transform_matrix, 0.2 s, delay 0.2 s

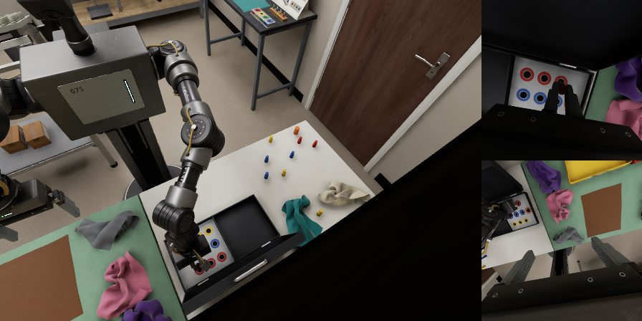R 547 -175 1303, 0 0 -100, 0 -100 0, 110. L 691 77 938, 26 2 -97, 7 -100 0, 13. Base. Camera 880 98 1835, -47 28 -84, 45 89 5
right matrix: 1.000 0.000 -0.001 0.547 0.000 -1.000 0.000 -0.175 -0.001 0.000 -1.000 1.303; gripper: 0.110
left matrix: 0.963 0.073 0.260 0.691 0.071 -0.997 0.018 0.077 0.260 0.001 -0.966 0.938; gripper: 0.013
base: 0.000 0.000 0.000

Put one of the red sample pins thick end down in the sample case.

left matrix: 0.963 0.072 0.259 0.691 0.069 -0.997 0.018 0.075 0.260 0.001 -0.966 0.922; gripper: 0.011
